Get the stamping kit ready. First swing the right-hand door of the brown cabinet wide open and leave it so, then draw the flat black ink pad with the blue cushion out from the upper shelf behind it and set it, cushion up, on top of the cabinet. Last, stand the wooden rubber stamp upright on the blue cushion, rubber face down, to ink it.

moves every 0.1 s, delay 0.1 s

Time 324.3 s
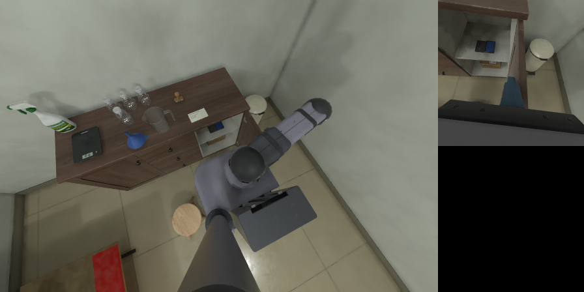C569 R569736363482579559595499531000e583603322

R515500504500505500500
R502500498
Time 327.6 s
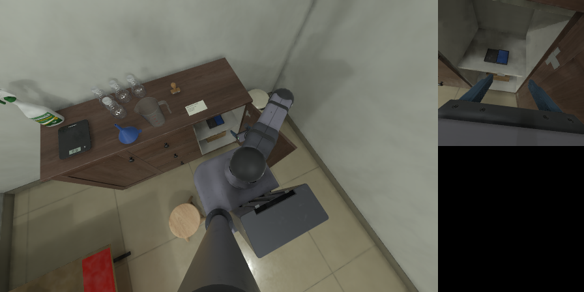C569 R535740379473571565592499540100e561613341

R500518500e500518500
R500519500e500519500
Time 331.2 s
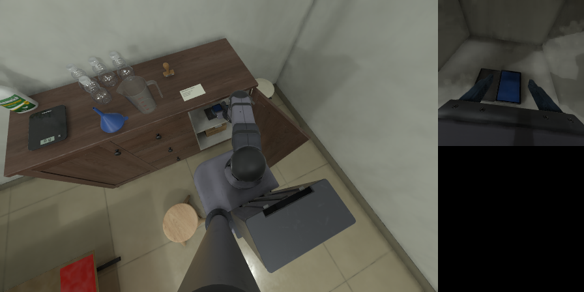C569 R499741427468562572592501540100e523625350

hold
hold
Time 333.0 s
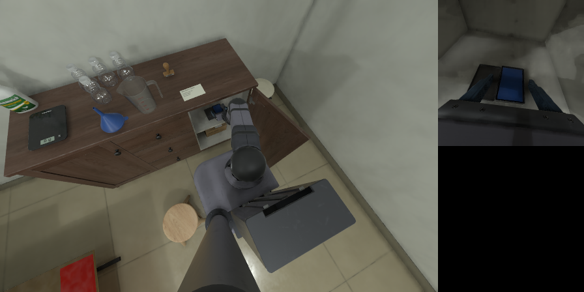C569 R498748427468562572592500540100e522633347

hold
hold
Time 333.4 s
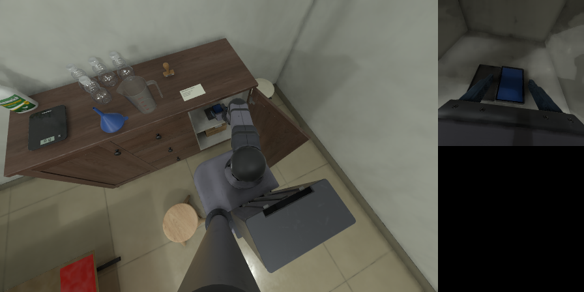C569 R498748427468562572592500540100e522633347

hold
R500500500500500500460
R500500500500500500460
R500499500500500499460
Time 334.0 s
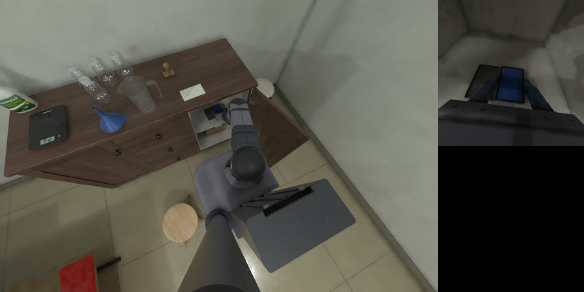C569 R498748427468562572592500540075e522633347

R500500500500500500490
R500500500500500500490
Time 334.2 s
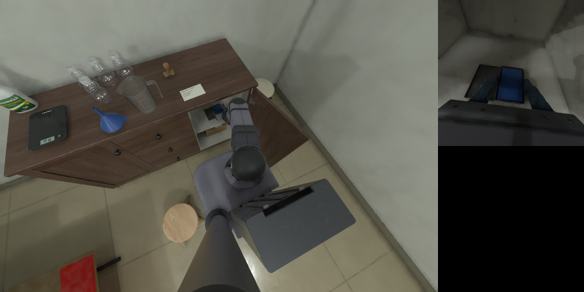C569 R498748427468562572592500540075e522633347

hold
hold
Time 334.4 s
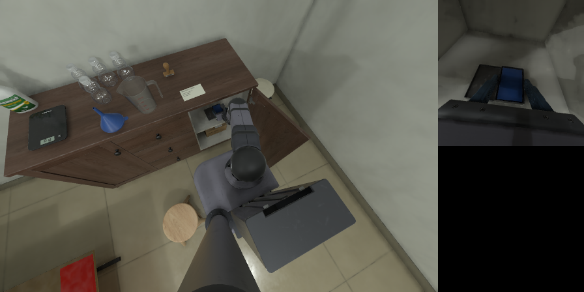C569 R498748427468562572592500540075e522633347

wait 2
R501489499
R503478497
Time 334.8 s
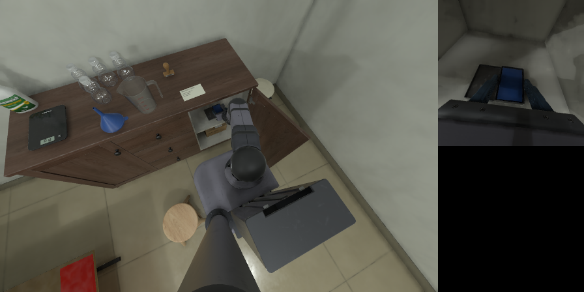C569 R498748427468562572592500540075e522633347

R511469488501498500500
R520465477501497500500
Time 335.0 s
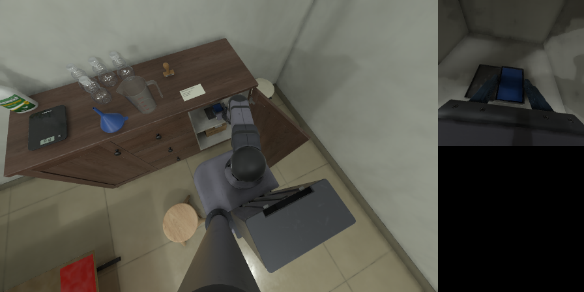C569 R499743426469562572592500540075e522627349

R525464470501496500500
R526465467500496500500
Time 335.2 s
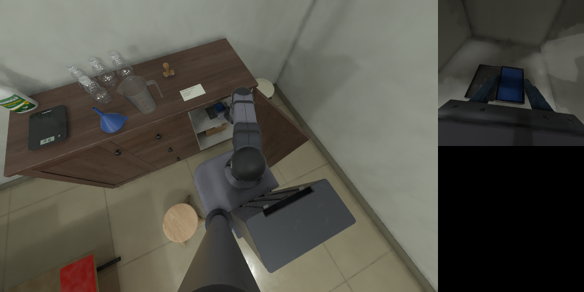C569 R503736422467561572591499542075e526618351

R527466466499496500500
R527465466498496500500
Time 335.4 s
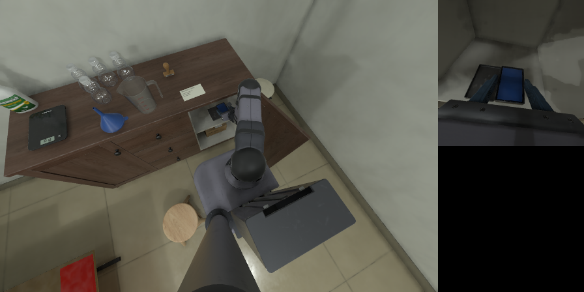C569 R509729415466561571590499544075e532609352

R526464467498496500500
R526462468499497501500
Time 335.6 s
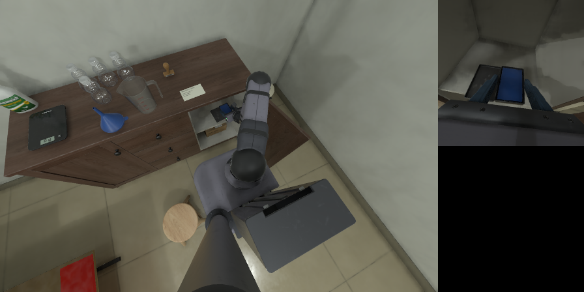C569 R514721408464562569588499547075e539600350

R526461470499498501500
R526459472
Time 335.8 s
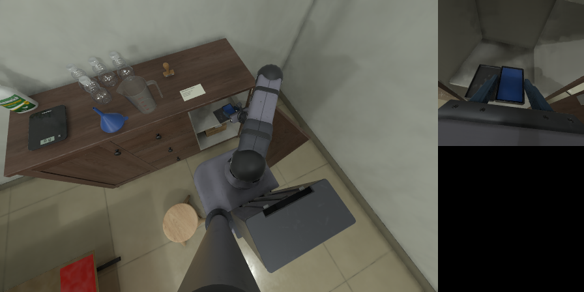C569 R520713401462563568587500548075e546591347

R525458474500499501500
R525457475
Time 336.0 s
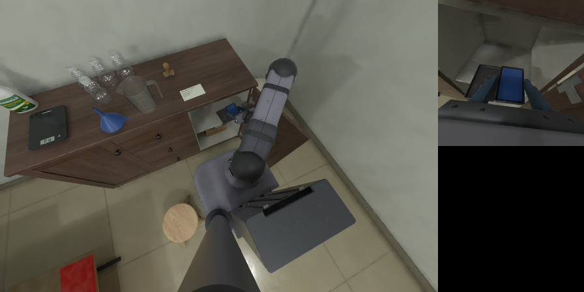C569 R525704395462563567587500549075e551582342

R525456476500500501500
R524455477500501501500
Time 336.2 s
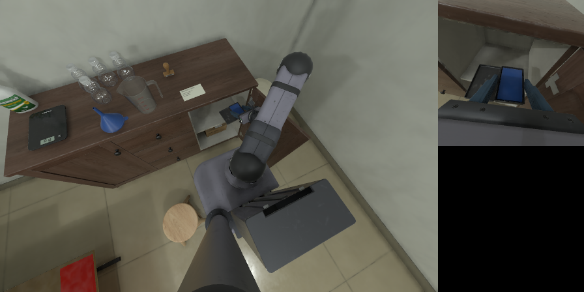C569 R531695390461563567587501549075e556574336

R523454479501502500500
R522452482501502500500
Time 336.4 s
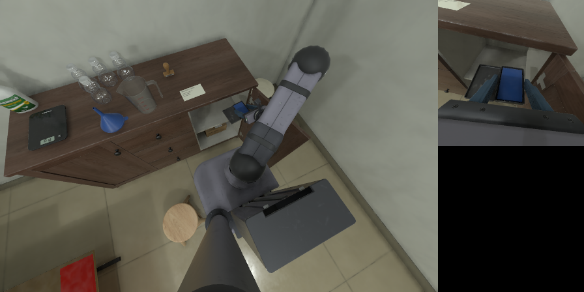C569 R536685385461563568587501549075e558564328

R519450486501503500500
R514449493501504499500
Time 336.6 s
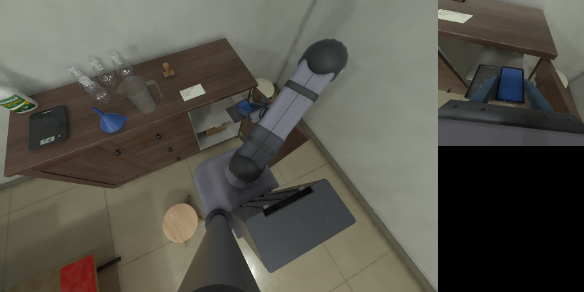C569 R540675381463562569588501547075e558556320

R503450508
R493455522500502500500
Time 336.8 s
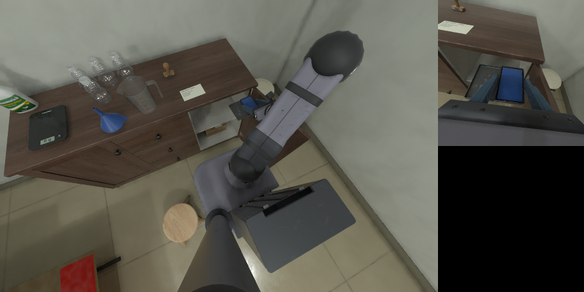C569 R543664379465562571590500544075e553547311

R483465534501501501500
R475474541501499501500
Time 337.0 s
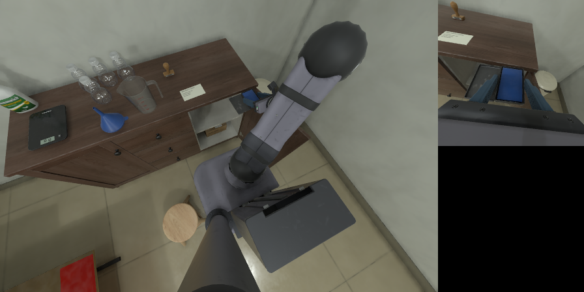C569 R542654383466562571590500543075e546541306

R469483544501499501500
R467489545501499501500
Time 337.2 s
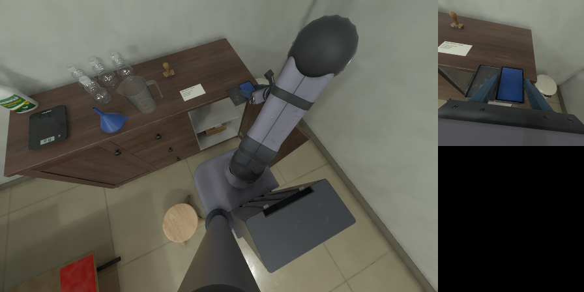C569 R537649392466562571590500543075e541540307

R466494544
R466497543
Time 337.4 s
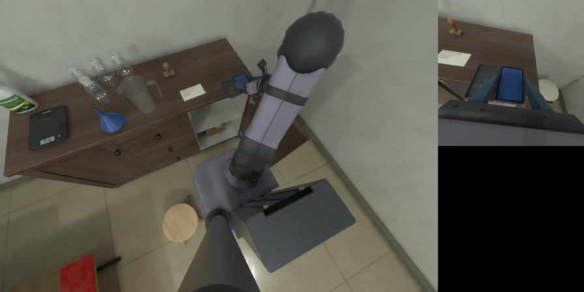C569 R530646401465561571590500544075e537540310

R466501543500501500500
R467505542500502500500
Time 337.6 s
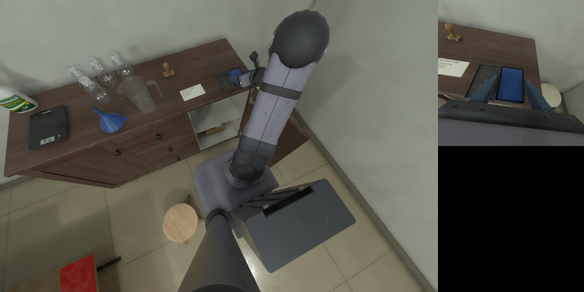C569 R522646410465561571590500544075e534542314

R474513537500503500500
R481520529500503500500
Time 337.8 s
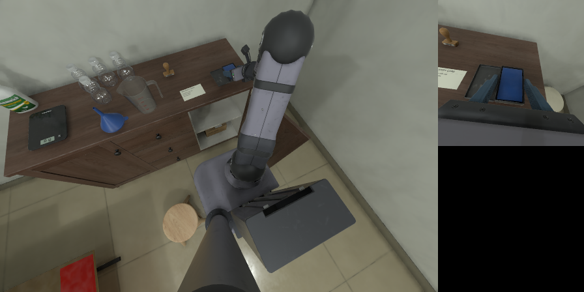C569 R515647420466562571590501543075e531545319

R490522517
R498520507501501499500
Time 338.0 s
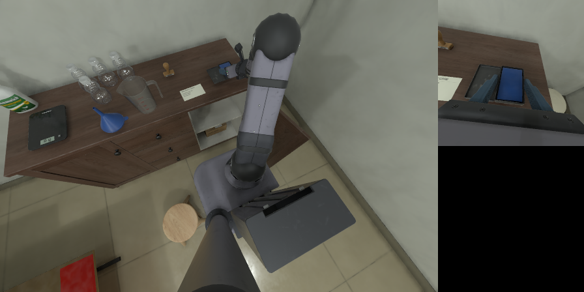C569 R511651426467562571591501541075e529549325

R501512501
hold
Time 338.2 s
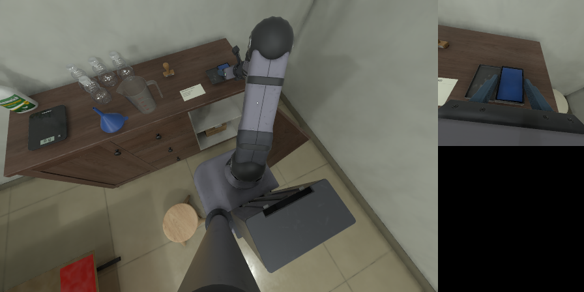C569 R510655428468562572591500541075e528552328

hold
hold
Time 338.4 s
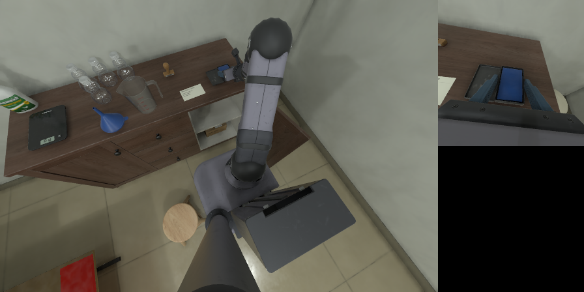C569 R510656428468561572591500540075e528552329

R501501500
R501503500
R500505500
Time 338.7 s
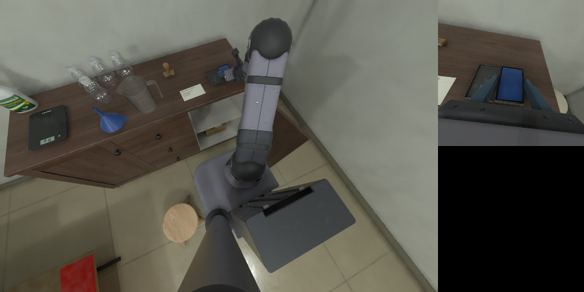C569 R510656428468561572591500541075e528552329

R500505500
R500504500
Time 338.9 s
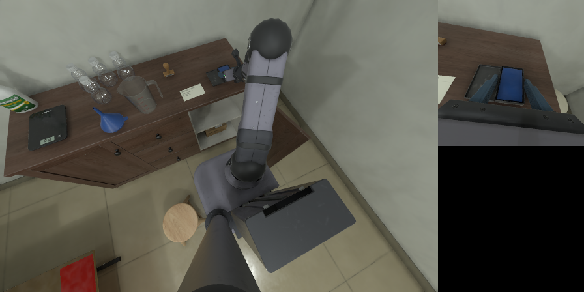C569 R510657428468562572591500540075e528553329

R500504500
R500505500
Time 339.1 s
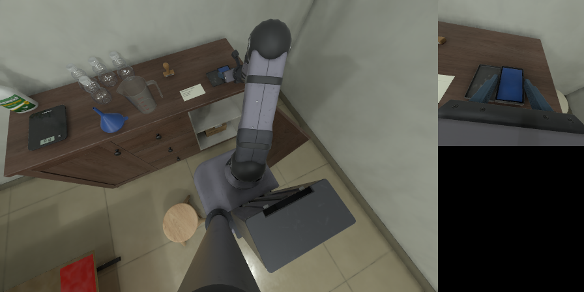C569 R510658428468561572591500541075e529553330

R500506500
R500500500500500500500
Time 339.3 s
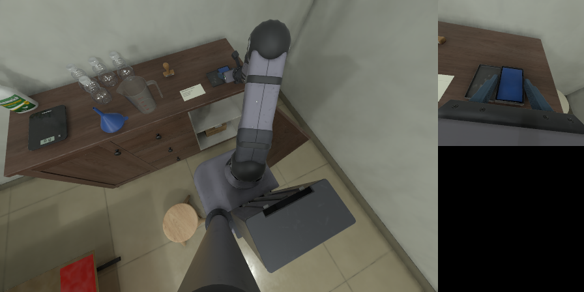C569 R510659428468561572591500540075e529554331

hold
R500499500
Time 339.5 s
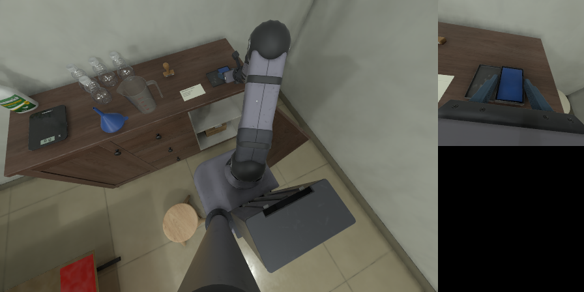C569 R510659428468561572591501540075e529554331

hold
hold
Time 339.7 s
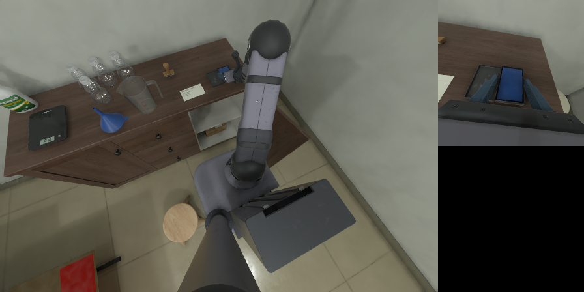C569 R510659428468561572591500540075e529554331

hold
R500500500500500500517
hold
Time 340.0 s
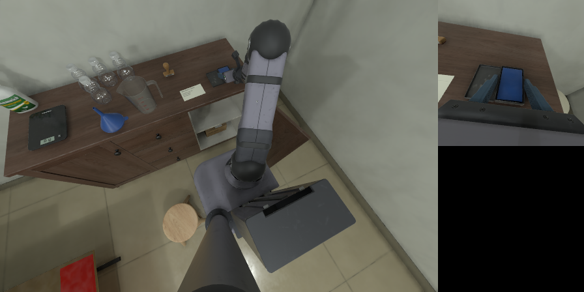C569 R510659428468561572591500541075e529554330

hold
hold
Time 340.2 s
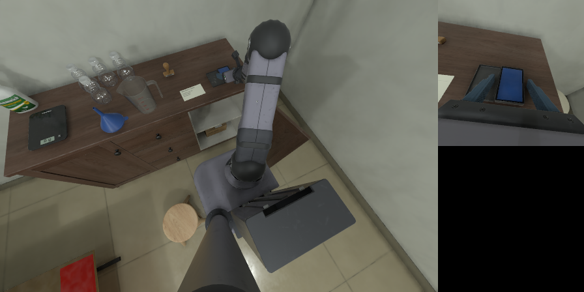C569 R510659428468561572591500541092e529554330

R501499500
R501491500
R498480500
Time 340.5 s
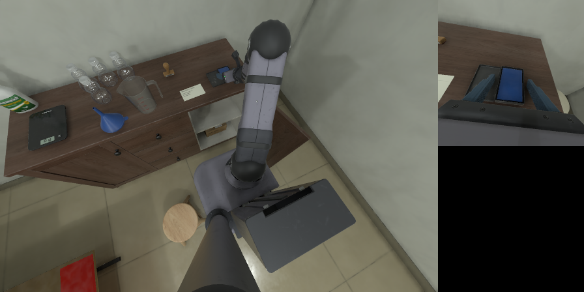C569 R510659428468561572591500541092e529554330

R485472499499496499500
R469471499499492499478
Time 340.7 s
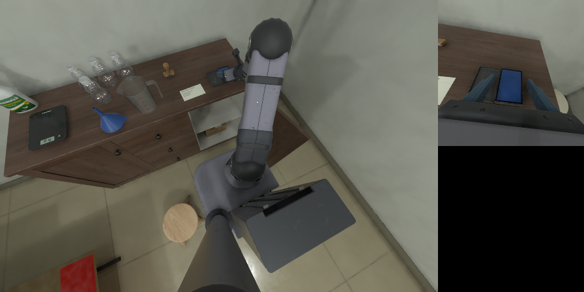C569 R510655428468561572591500540092e528552328

R456477500498488499500
R447486499498485499500
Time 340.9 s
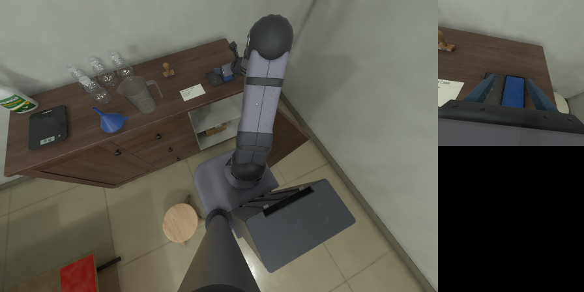C569 R504648428464562570589500546074e526549325

R443491498498483498500
R442493497498483498500
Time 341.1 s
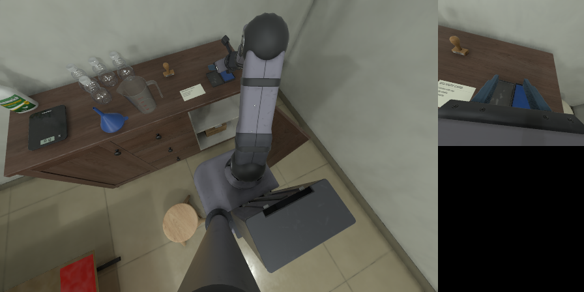C569 R493645427458563565584500555070e523548325

R443493497498484498500
R443494497498484498500
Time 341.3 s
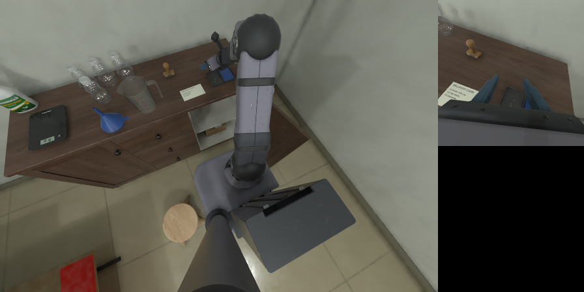C569 R480643427451565558576499565070e520549326

R443494497498484498500
R443494497498484498500
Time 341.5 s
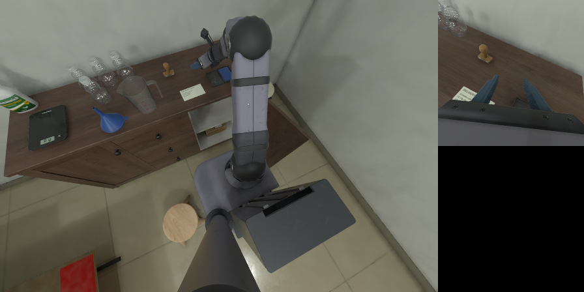C569 R468642426446567551568499573070e516551327

R446494497498485498500
R451494497498487499500
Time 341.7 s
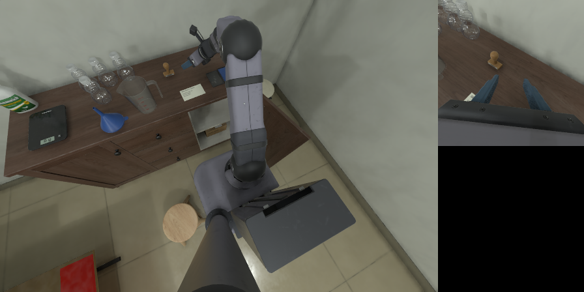C569 R456641425442569543559499581070e512554330

R461495497499490499500
R472496498499493499500
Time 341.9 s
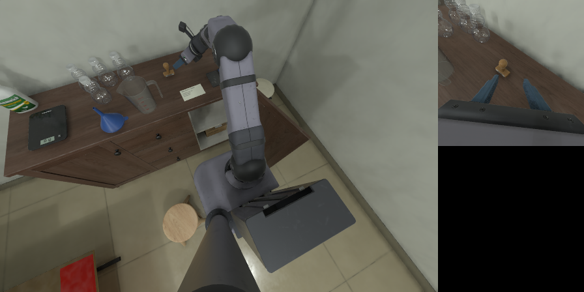C569 R445640425438570536550500586070e508557332

R484497499499496500500
R493498500500498500500
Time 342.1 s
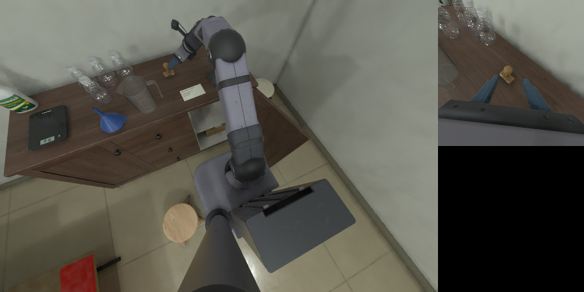C569 R439639424437571532545500589070e506560334

R498499500
hold
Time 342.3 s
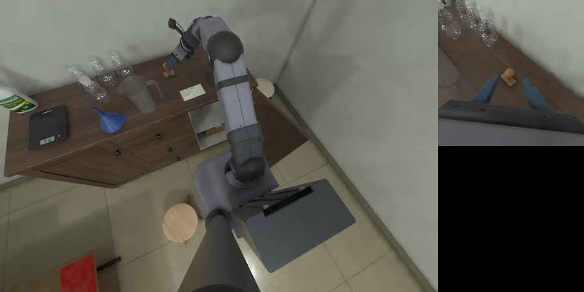C569 R437638424437571531544500590070e505561334

hold
hold
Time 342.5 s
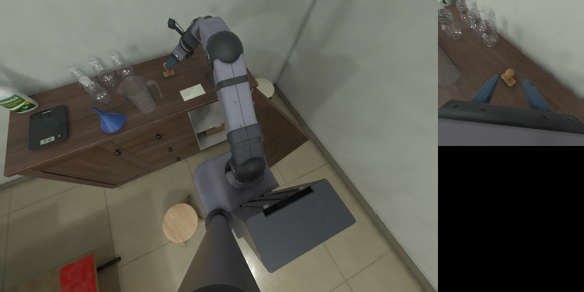C569 R437638424437571531544500590070e505561334

R495505502500500500494
R489510505
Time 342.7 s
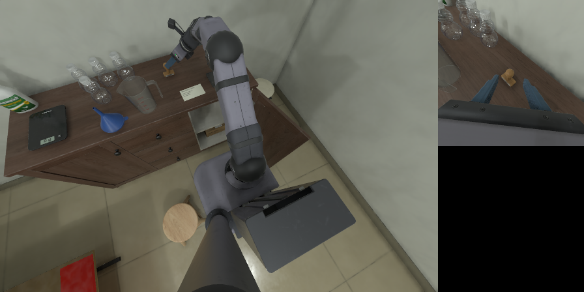C569 R436638424437571531544500590070e505561334

R484516506
R482517507
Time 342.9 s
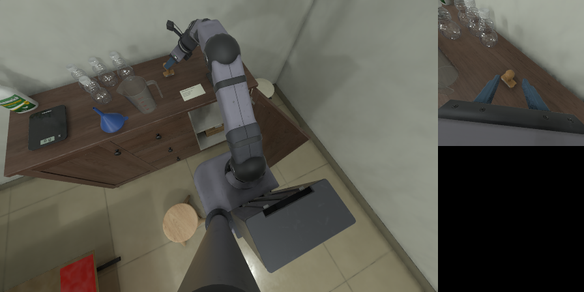C569 R434641425437571531544500590064e503563335

R481518508
R481517508
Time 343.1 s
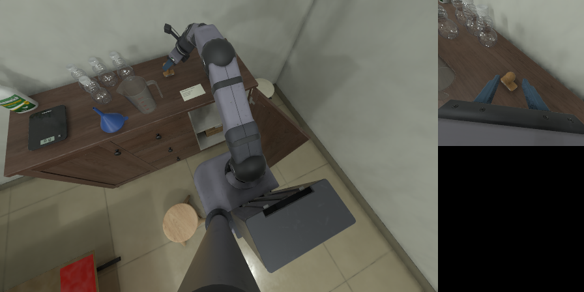C569 R430645427437571531544500590064e501567337

R485515505500500501500
R490510504
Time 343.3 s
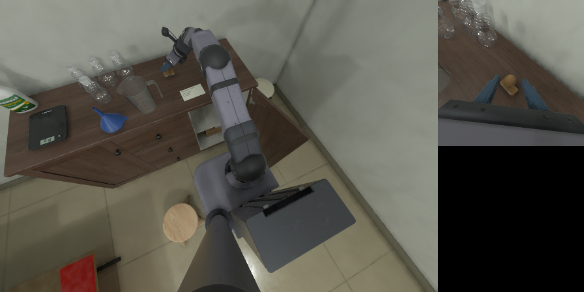C569 R426649428437571530544500590064e499572339

R495504502
R498501501
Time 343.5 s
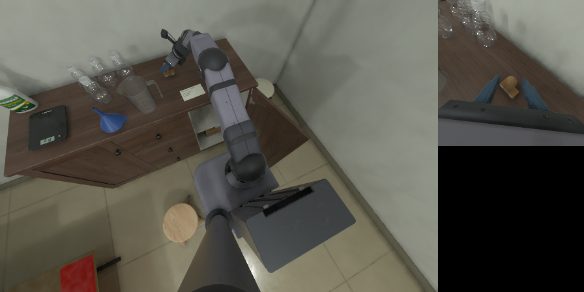C569 R424651429437571531544500590064e498575340

hold
R500500500500500500460
